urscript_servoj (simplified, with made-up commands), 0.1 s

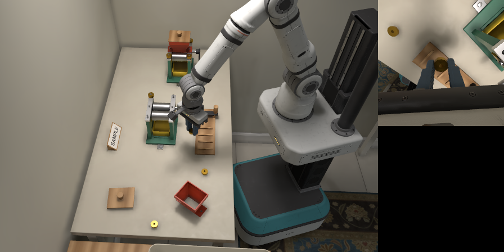R joints -3 21 122 -1 37 -26, 488 11 118, 0 1 -100, 50 -87 -1, 22. Torso joints 482. Base. Camera 711 799 1142, -16 -61 -77, -96 26 -1
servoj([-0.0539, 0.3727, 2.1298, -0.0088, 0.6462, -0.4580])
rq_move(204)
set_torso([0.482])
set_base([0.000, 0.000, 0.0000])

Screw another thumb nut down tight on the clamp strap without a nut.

servoj([0.0148, 0.3462, 2.1003, -0.0238, 0.7029, -0.8994])
rq_move(254)
set_base([0.000, 0.000, 0.0003])
